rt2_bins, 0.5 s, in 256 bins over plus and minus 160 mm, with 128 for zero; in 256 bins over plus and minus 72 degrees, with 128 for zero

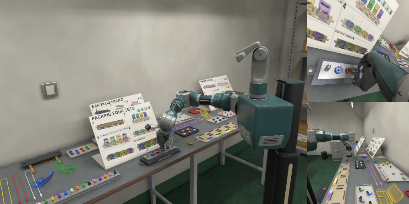R 501 -180 63, 1 -1 -100, 19 -98 1, 7, tips 17 32 107, 18 63 108, 6 43 74, -10 40 66, -22 39 59. Base. Camera 542 991 668, -1 -96 -27, -100 2 -5

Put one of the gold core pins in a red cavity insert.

0 128 128 118 129 128 132 237 128 128 128 128 128 128 128 128 128 128 128 128 128 128 128 128 128 128
